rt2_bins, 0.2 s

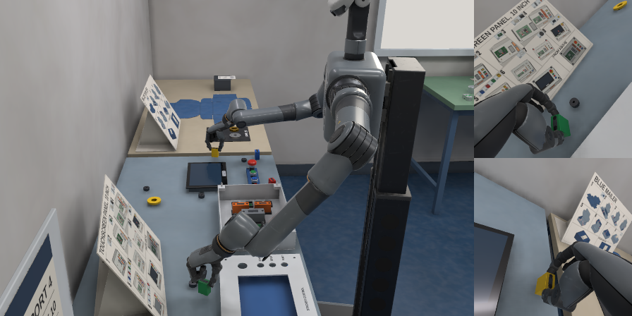R 584 -423 64, 1 0 -100, 95 -31 1, 13, tips 17 25 123, 25 66 125, 6 44 63, -14 43 56. L 435 513 64, 0 0 -100, -100 3 0, 13, tips 17 -26 123, 25 -66 124, 6 -45 63, -14 -42 56. Base. Camera 183 1589 928, 14 -90 -41, -99 -15 1

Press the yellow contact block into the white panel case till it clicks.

0 128 128 128 128 128 128 255 128 129 128 128 127 127 128 128 128 128 128 128 128 128 128 128 128 128 255 128 127 128 128 129 128 128 128 128 128 128 128 128 128 128
